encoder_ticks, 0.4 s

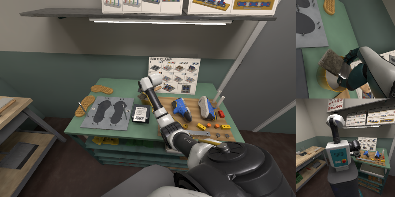R joints 32 13 82 11 -76 -14, 601 -343 103, 3 -17 -98, 99 14 0, 45, tips 15 16 124, 23 76 125, 7 76 125, -10 43 56, -22 42 51. Torso joints 415. Base. Head -30 45. Camera 66 -45 670, 61 -35 -71, -50 -87 0
2417,2200,2980,2168,1185,1892,45,15,16,124,23,76,125,7,76,125,-10,43,56,-22,42,51,415,0,0,2048,1706,2559

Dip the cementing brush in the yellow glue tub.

2413,2198,2977,2165,1193,1892,30,17,47,116,21,60,122,6,61,120,-10,43,56,-21,42,51,415,0,0,2048,1707,2559
